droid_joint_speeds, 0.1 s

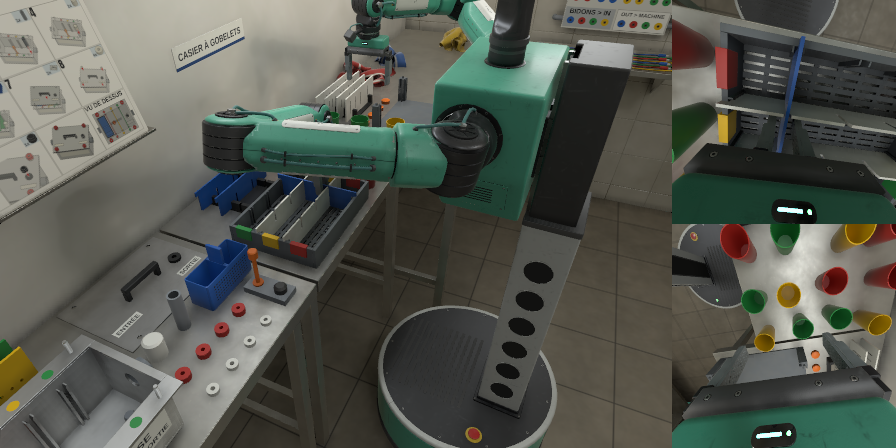R joints 109 55 -91 120 -73 97 -27, 475 -241 1108, -1 0 -100, 100 5 -1, 110. L joints 98 30 -110 116 -87 73 -93, 462 78 910, -7 0 -100, -4 100 0, 22. Torso joints 625. Base. Camera -105 993 1618, 40 -68 -61, -88 -48 -4

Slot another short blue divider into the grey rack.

[0.00, 0.00, 0.00, 0.00, 0.00, 0.00, 0.00, 0.00, 0.23, 0.06, 0.21, 0.04, 0.32, 0.23, 0.03, 0.80, 0.000, 0.000, 0.000, 0.00]
